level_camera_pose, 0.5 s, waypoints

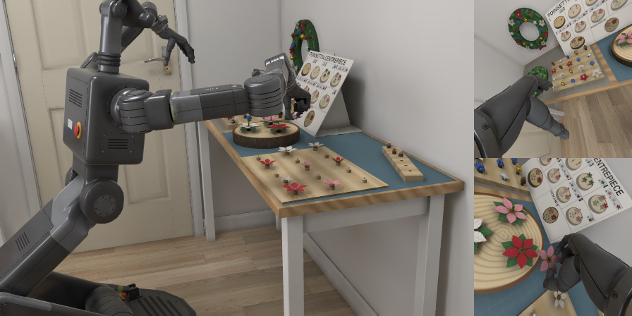R 178 410 1688, 4 100 -3, 59 0 81, 20, tips 17 23 106, 17 71 108, 6 44 68, -9 41 61, -21 40 55. L -243 237 2045, 0 100 0, -85 0 -52, 96, tips 15 12 123, 21 -106 124, 4 -106 125, -13 -107 122, -28 -104 102. Base. Camera 501, -2 30 95, 100 5 0
R544603672504600497559500581020t500500500i500500500m500500500r500500500l500500500 L439559761500600500415500448096t500500500i500500500m500500500r500500500l500500500 B500500500

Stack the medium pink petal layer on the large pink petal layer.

R534600701506600497544500590017t499502499i500499499l501500500
